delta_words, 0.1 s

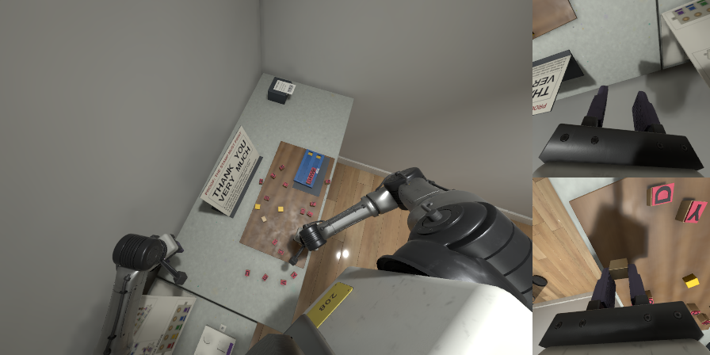R 160 887 58, -1 100 0, -89 -1 46, 23. L -299 668 7, 0 100 0, -77 0 -64, 40. Base. Head -40 69. Camera 965, 0 93 36, 100 0 0

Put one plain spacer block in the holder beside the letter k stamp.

R right 12 up 16 away 48 tipaway 1 tipleft 1 close 23 L right 0 tipaway 0 B500500500
